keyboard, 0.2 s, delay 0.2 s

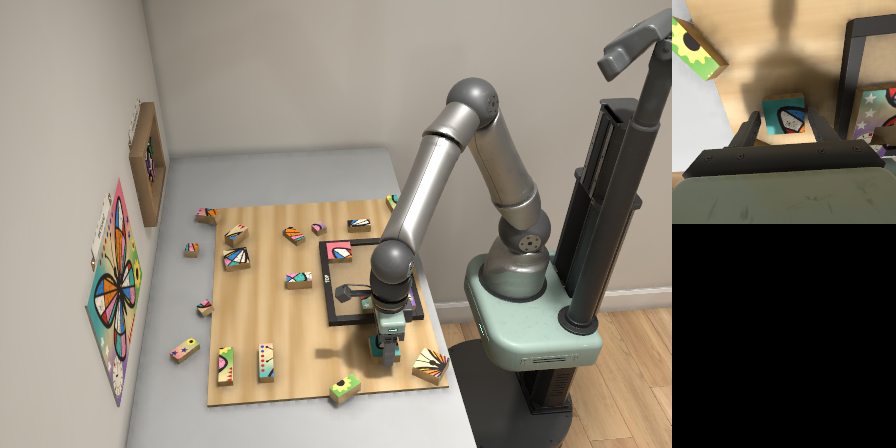R 105 1034 891, -1 100 0, -10 0 100, 68. Base. Camera 1066, 0 63 78, 100 -1 0

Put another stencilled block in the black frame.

> x20
